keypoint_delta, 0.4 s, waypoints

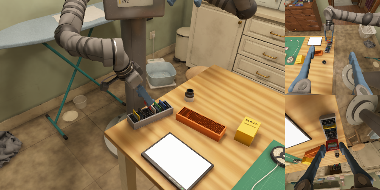R 7 551 682, 40 89 23, -50 0 87, 49. L 157 274 925, -51 63 -59, -62 20 76, 124. Camera 669, 0 62 78, 100 1 0

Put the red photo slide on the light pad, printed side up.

R543481471483506471455531432 L500500500
